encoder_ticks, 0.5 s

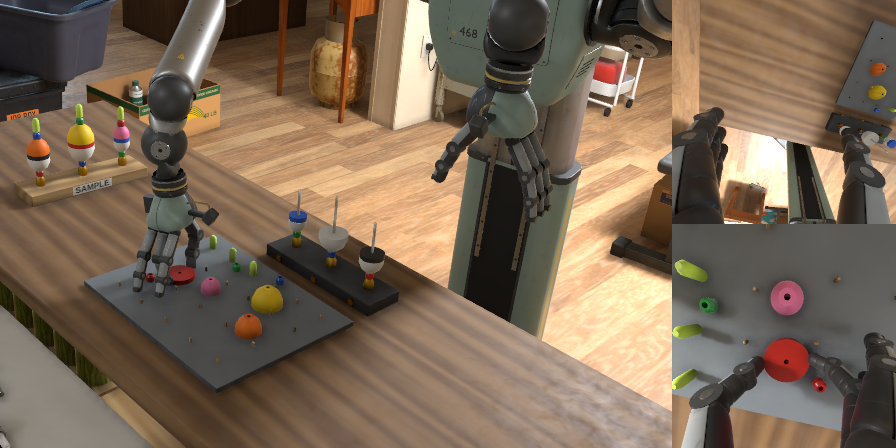R joints 88 42 -122 73 -53 14 117, 576 -338 28, -2 13 -99, 99 13 0, 48, tips 0 -31 145, 23 90 139, 0 35 147, -23 91 138. L joints 132 31 -125 104 -71 31 -112, 527 189 346, 0 0 -100, 0 -100 0, 126, tips 0 76 145, 23 -74 147, 0 -74 147, -23 -74 147. Torso joints 799. Base. Camera 1560 603 844, -75 -47 -46, -57 82 8
3045,2531,659,2881,1440,2212,3375,48,0,-31,145,23,90,139,0,35,147,-23,91,138,3547,2396,629,3229,1241,2405,768,126,0,76,145,23,-74,147,0,-74,147,-23,-74,147,799,0,0,2048

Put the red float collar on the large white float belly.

3134,2584,688,3004,1352,2198,3383,33,0,-27,144,23,87,140,0,28,146,-23,86,140,3547,2397,630,3230,1241,2405,769,126,0,76,145,23,-74,147,0,-74,147,-23,-74,147,800,0,0,2048
